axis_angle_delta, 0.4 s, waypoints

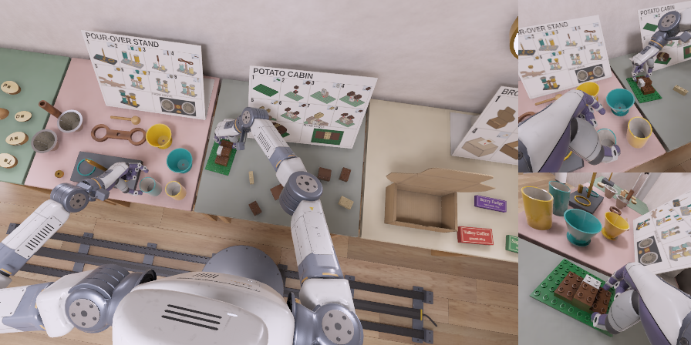R 584 119 832, -17 2 -99, 13 99 0, 28, tips 15 17 124, 15 74 125, 6 45 63, -10 43 56, -22 42 51. L 368 353 952, -1 -50 -87, -100 1 0, 40, tips 15 -9 124, 15 -84 125, 7 -43 74, -10 -40 66, -21 -39 60. Base. Camera 198 -68 1904, 26 4 -96, 15 -99 0

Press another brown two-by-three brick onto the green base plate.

right position: -0.1 0.0 -0.5; rotation: -0.40 0.87 -0.29 0.1; gripper: 1.2; thumb: 0.0 2.1 -0.4; index: 0.3 -2.1 -0.5; middle: 0.0 -0.1 0.0; ring: 0.0 -0.1 0.0; little: 0.0 0.0 0.0
left position: 0.0 0.0 0.0; index: 0.0 0.0 0.0; middle: 0.0 0.0 0.0; ring: 0.0 0.0 0.0; little: 0.1 0.0 -0.1
base: 0.0 0.0 0.0
